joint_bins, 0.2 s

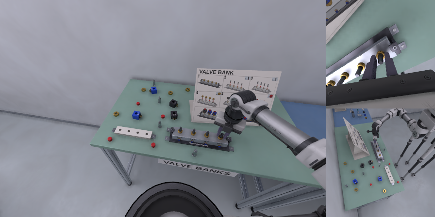R joints 83 95 -95 114 -87 84 -129, 644 -196 69, 0 0 -100, -34 -94 0, 20. Torso joints 671. Base. Camera 249 15 613, 68 13 -72, 19 -98 0

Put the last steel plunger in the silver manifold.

128 128 128 128 128 128 128 60 128 128 128 128
